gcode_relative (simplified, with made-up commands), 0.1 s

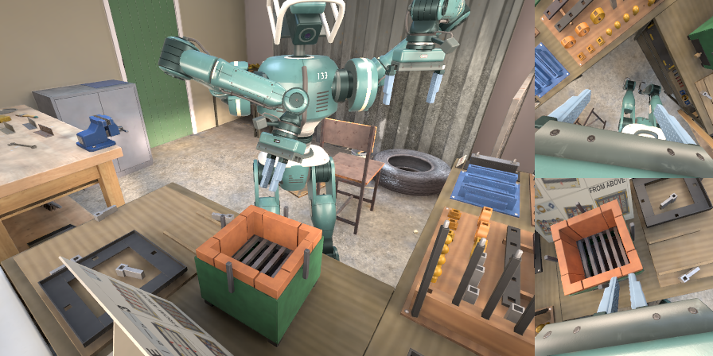R 465 -143 228, 36 -34 -87, -70 -72 0, 18. L 340 241 395, 0 0 -100, 0 -100 0, 110. Base. Camera 1070 -187 574, -88 6 -48, 8 100 -2

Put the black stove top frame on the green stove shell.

M100 (base) 1.6 -0.9 -2.9
